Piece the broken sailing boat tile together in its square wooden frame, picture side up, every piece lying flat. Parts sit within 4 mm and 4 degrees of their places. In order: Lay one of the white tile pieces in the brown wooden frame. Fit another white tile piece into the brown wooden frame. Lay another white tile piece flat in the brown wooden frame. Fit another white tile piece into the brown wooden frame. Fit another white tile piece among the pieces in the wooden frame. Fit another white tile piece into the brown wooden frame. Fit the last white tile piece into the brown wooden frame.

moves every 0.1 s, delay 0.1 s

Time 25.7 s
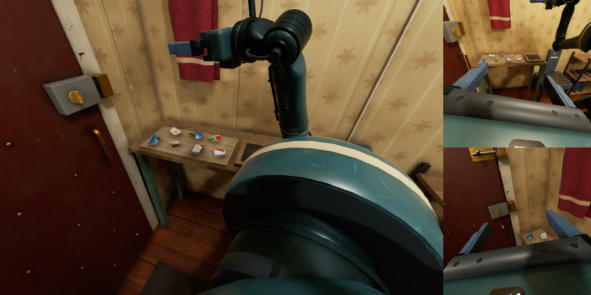C536 R481509364421507561561491579110e552573347 L411550265545512588586519453110e412599172 E441535

hold
B501500498
B502499493
B504498485
B507497477
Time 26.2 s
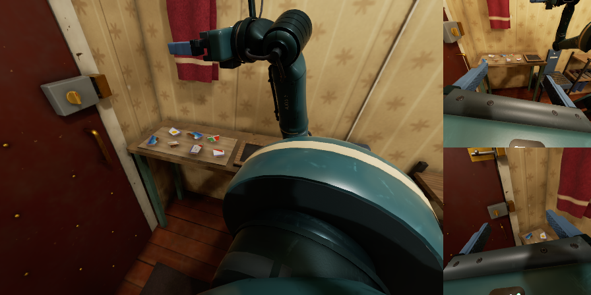C535 R481509364421507561561491579110e551573347 L411550266545512588586519453110e413599172 E441535

B510496470
B512494463
B514493456
B515492450
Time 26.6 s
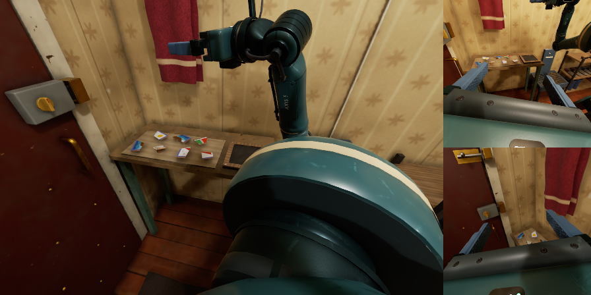C535 R481509364421507561561491579110e550573347 L411550266545512588586519453110e414599170 E441535

B517492444
B519491438
B521490433
B522489429
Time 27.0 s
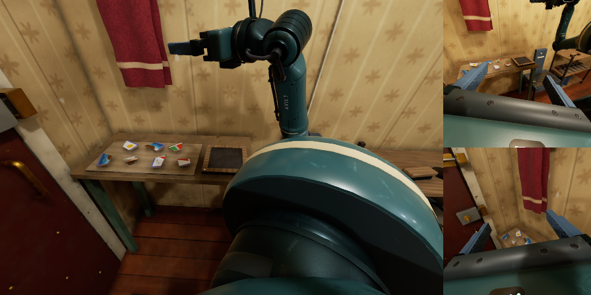C535 R481509364421507561561491579110e552573347 L411550266545512588586519453110e412599172 E441535

B522488425
B523488422
B524487419
B525487417
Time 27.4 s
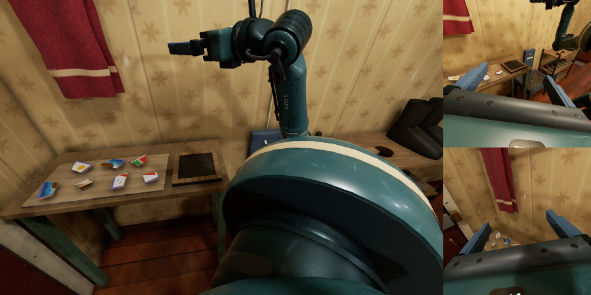C535 R481509364421507561561491579110e549573347 L411550266545512588586519453110e415599168 E441535

B526487416
B526487415
B526486415
B525486417
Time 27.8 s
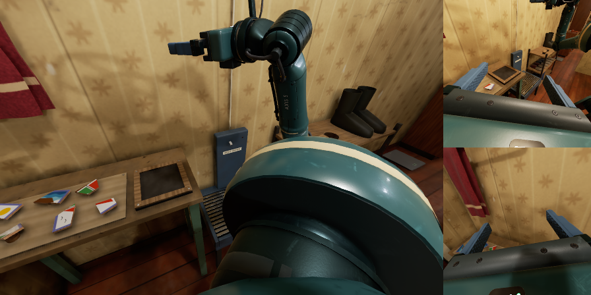C535 R481509364421507561561491579110e552573347 L411550266545512588586519453110e412599172 E441535

B525487418
B524488420
B523488423
B522488426
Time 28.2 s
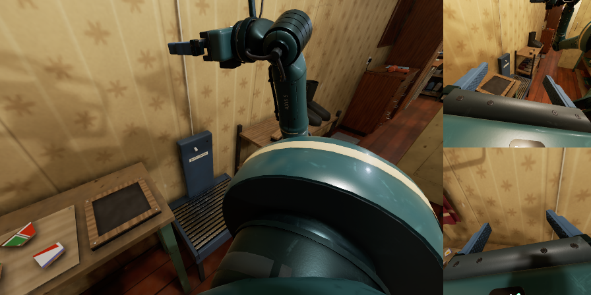C536 R481509364421507561561491579110e552573347 L411550266545512588586519453110e412599172 E441535

B521489430
B520490435
B518491441
B517492446
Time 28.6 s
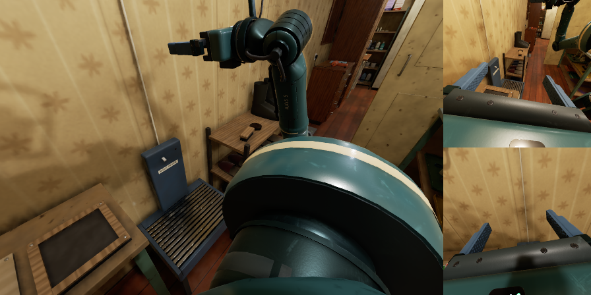C536 R481509364421507561561491579110e550573347 L411550266545512588586519453110e414599169 E441535

B515493452
B513494459
B510495466
B508497473
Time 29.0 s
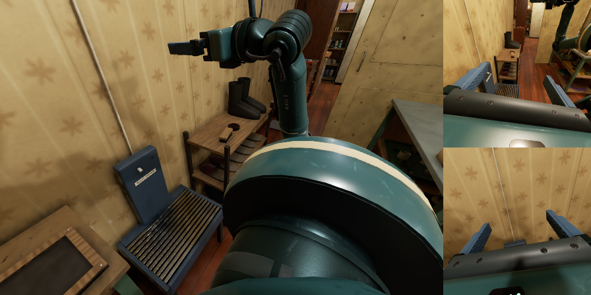C536 R481509364421507561561491579110e551573347 L411550266545512588586519453110e413599170 E441535

B506498480
B504498488
B502499495
hold
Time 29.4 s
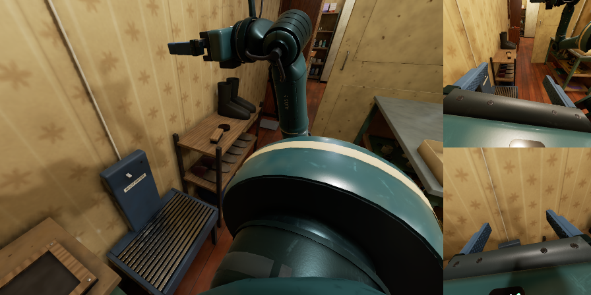C536 R481509364421507561561491579110e552573347 L411550265545512588586519453110e413599172 E441535

hold
hold
hold
E502500
E516501
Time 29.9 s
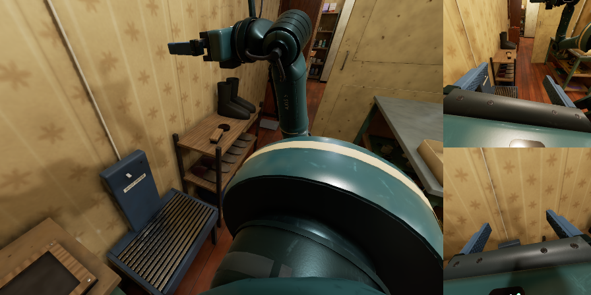C536 R481509364421507561561491579110e552573347 L411550265545512588586519453110e412599172 E441535

E543503
E576506
E608508
E632509
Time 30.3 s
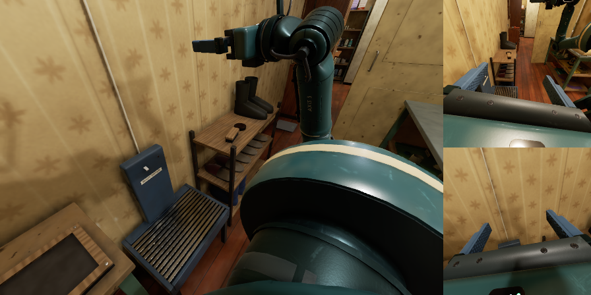C536 R501509366431507572572491569110e568573338 L417550278557512581579519441110e405599185 E450536

E644510
E644510
E631510
E606508
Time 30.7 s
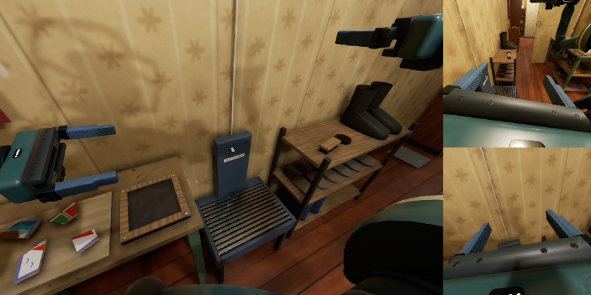C538 R576508342482507598598491518110e617572282 L458549315593512536533519408110e397598245 E483538

E572505
hold
hold
hold
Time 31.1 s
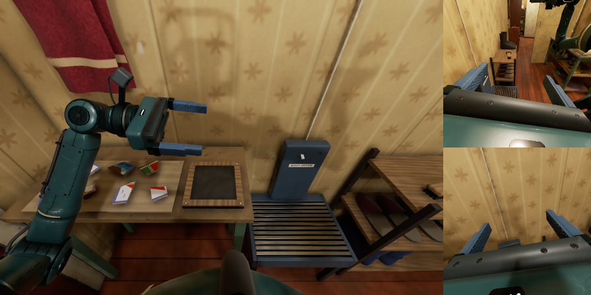C540 R611507308518507598598491483110e628572238 L491549325599512501499519402110e409597280 E504540

hold
hold
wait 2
L502505502504498502460
L503511504510496504460
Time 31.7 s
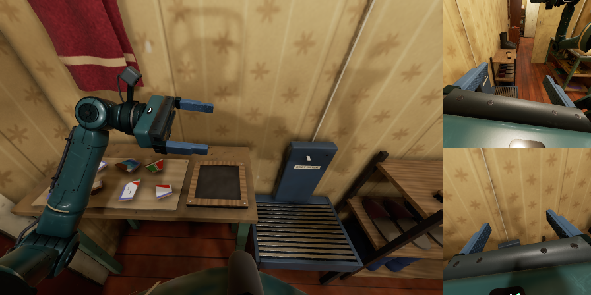C540 R614507304521507597597491479110e628572233 L494548325599512498495519402110e410597283 E506540

L505520507520493508460
L506526510529490511466
L504529513538488514500
L501529515543488516500
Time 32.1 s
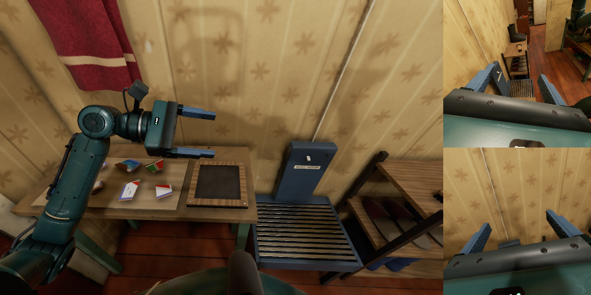C540 R614507304521507597597491479110e628572233 L496556328597521512501545411082e409599280 E506540

L497525515545490517500
L494519514546492518500
L491513513547493518500
L490508512547495518500
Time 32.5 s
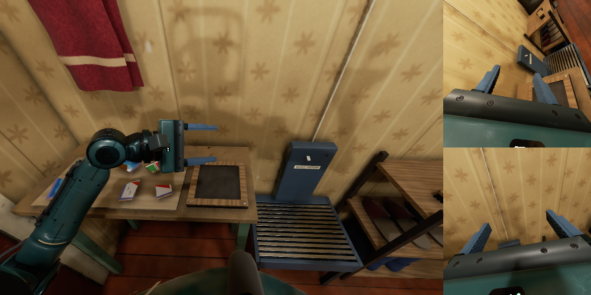C540 R614507304521507597597491479110e628572233 L495567334587525543494590457066e404601271 E506540

L489505511547497519500
L489502510547498519500
L489500507547499519500
L488499505547501518500
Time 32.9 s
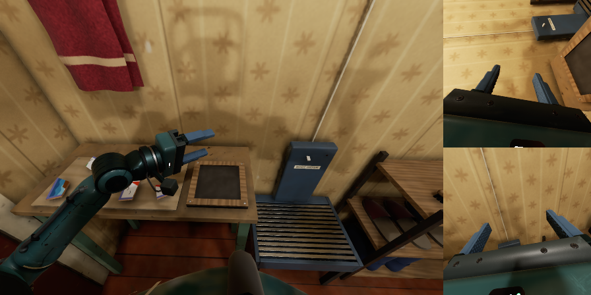C540 R614507304521507597597491479110e628572233 L491569339579511561469592524066e397600262 E506540

L487500504547503518500
L486502503547503519500
L485503501547504519500
L483505499546506519500e477456512
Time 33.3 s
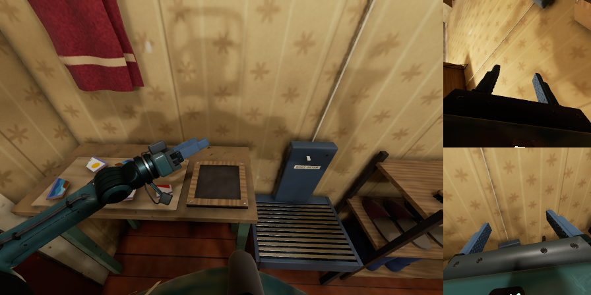C540 R614507304521507597597491479110e628572233 L485570340580490559450543575066e383586261 E506540

L479509499546508519500e485467508
L476512497545510519500
L472515497545511520500
L469517498545511520500
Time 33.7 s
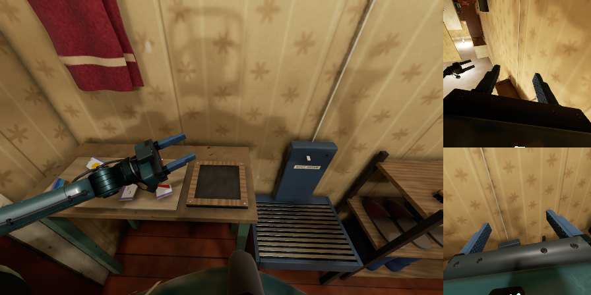C540 R614507304521507597597491479110e628572233 L476574340590481538457471586066e375571265 E506540

L465520500545512520500
L462522501544512520500
L458523504544513521500
L455523506544514521500
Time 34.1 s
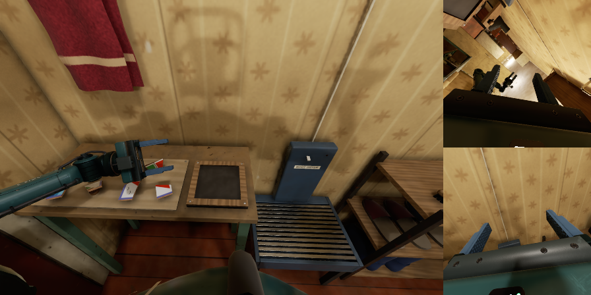C540 R614507304521507597597491479110e628572233 L461582340599494513488415551066e375567267 E506540

L453524509543516521500
L453525511542517522500
L453526514542518522500
L453526517541520522500
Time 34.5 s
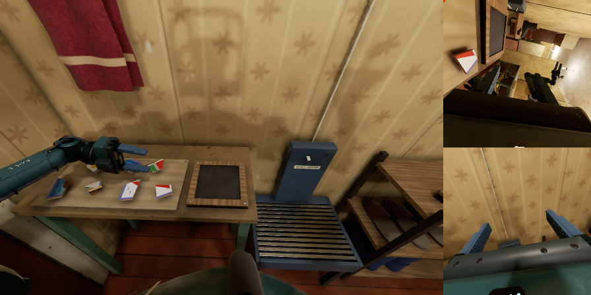C540 R614507304521507597597491479110e628572233 L443592343598519496519402496066e377566273 E506540

L453526519539522522500
L454525520538524523500
L455524521535527524500
L456522522532529524500
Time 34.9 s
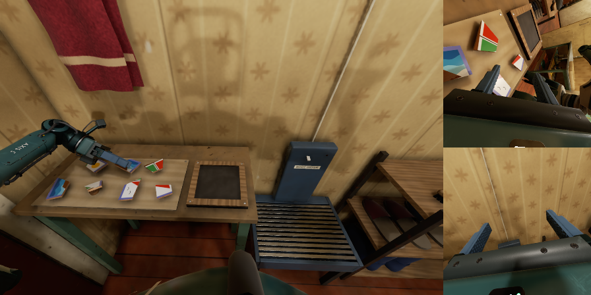C540 R614507304521507597597491479110e628572233 L422603350583554490537433436066e381565281 E506540

L455520522529531525500
L453517522527533526500
L450513521524535527500
L449510521520536528500
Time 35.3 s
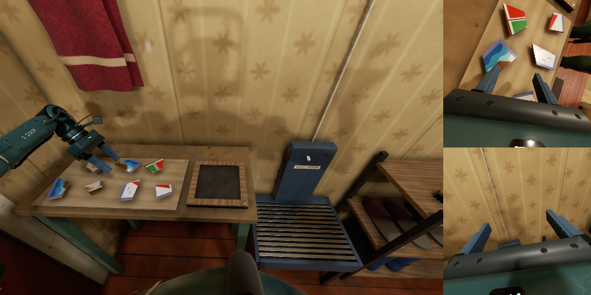C540 R614507304521507597597491479110e628572233 L399612360549587492510485402066e386561290 E506540

L452505519514534527500
L459501517510530524500
L471499512507522517500
L483499508504514511500
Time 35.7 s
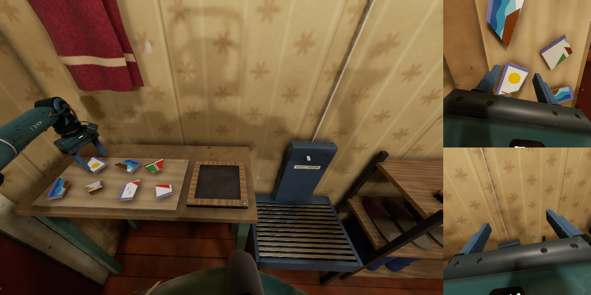C540 R614507304521507597597491479110e628572233 L378614367510599497464501407066e389556295 E506540

L492499504502507505500
hold
L500500501500500500500
hold
